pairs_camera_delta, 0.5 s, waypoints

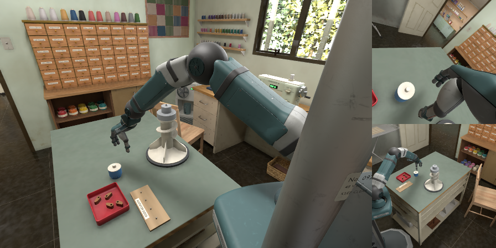R -290 100 845, -1 89 46, -80 -29 53, 69, tips 15 5 125, 21 89 125, 4 89 125. Base. Camera 635, 2 -89 -46

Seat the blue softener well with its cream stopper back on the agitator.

position x=-39 y=+71 z=+4 rotation rx=+0.2 ry=-3.4 rz=-1.2 grip=+1 thumb thumb_x=+0 thumb_y=+0 thumb_z=+0 index index_x=+0 index_y=+0 index_z=+0 middle middle_x=+0 middle_y=+0 middle_z=+0 | base forward=+0 left=+0 turn_left=+0.0
